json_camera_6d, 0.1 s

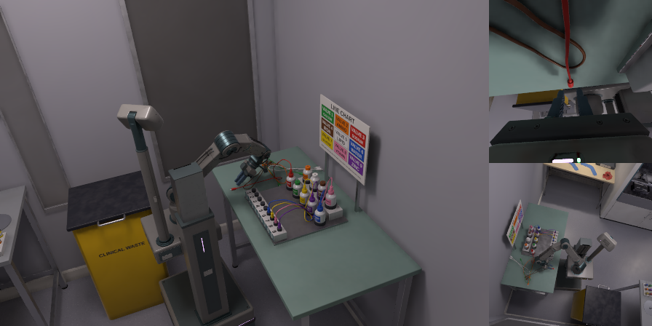R -37 105 2206, -62 75 23, 28 49 -83, 23. Base. Camera 1295, -9 -85 -53
{"arm": {"position": [-0.037, 0.105, 2.206], "rotation": [0.732, 0.450, 0.512, 0.281, 0.485, -0.828], "gripper": 0.023}, "base": [0.000, 0.000, 0.000]}

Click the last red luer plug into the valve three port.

{"arm": {"position": [-0.054, 0.125, 2.213], "rotation": [0.733, 0.453, 0.507, 0.273, 0.487, -0.830], "gripper": 0.023}, "base": [0.000, 0.000, 0.000]}
